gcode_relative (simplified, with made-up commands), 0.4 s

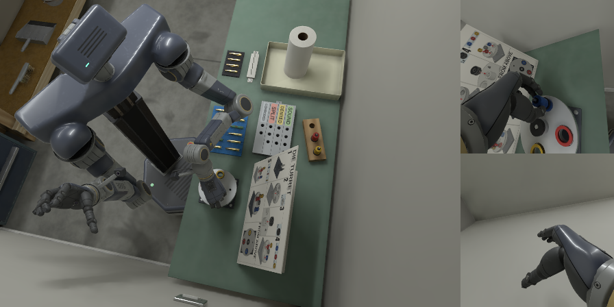R 350 -305 616, 82 -26 50, -52 -1 85, 96, tips 15 -12 123, 21 106 124, 4 106 125, -13 107 122, -28 104 102. L 444 -37 113, 0 -1 -100, -92 40 0, 23, tips 15 -27 124, 24 -66 125, 6 -65 125, -10 -40 66, -21 -39 60. Base. Camera 700 -117 1271, -26 21 -94, 75 66 -6

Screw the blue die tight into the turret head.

T1 G91 G1 X-0.2 Y1.1 Z0.3
T2 G91 G1 X-0.3 Y0.8 Z-1.1 A0.3 B0.2 C-36.8 S2.7
T2 M100 (thumb) 2.6 -29.3 -12.4
T2 M100 (index) -2.7 13.4 -4.4
T2 M100 (middle) 0.0 14.1 -6.7
T2 M100 (ring) 0.1 0.5 -2.5
T2 M100 (little) 0.6 0.1 -3.1
